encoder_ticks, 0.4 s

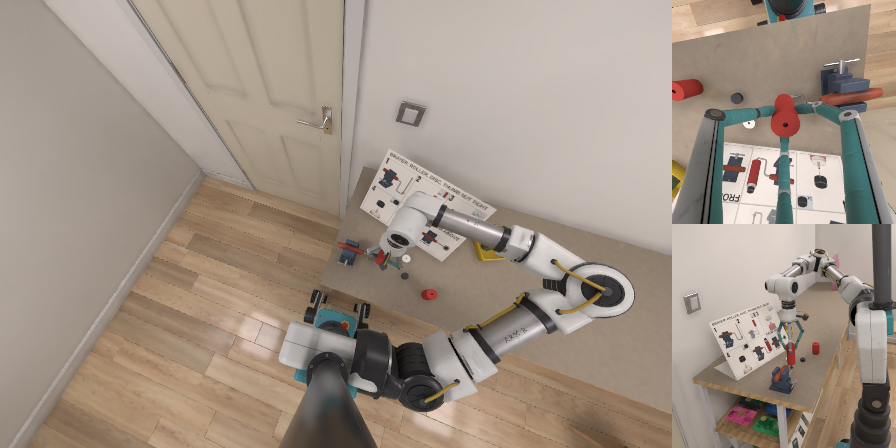R joints 131 44 -113 125 -70 79 -152, 378 -109 131, 0 0 -100, 69 72 0, 32, tips 0 -21 198, 21 12 199, -19 12 198. Torso joints 247. Base. Camera 148 7 944, 35 10 -93, 26 -97 0
3535,2554,767,3474,1249,2945,317,32,0,-21,198,21,12,199,-19,12,198,247,0,0,2048

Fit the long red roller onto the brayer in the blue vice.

3506,2549,754,3483,1213,2922,332,17,0,5,189,-19,-9,181,20,-10,179,247,0,0,2048
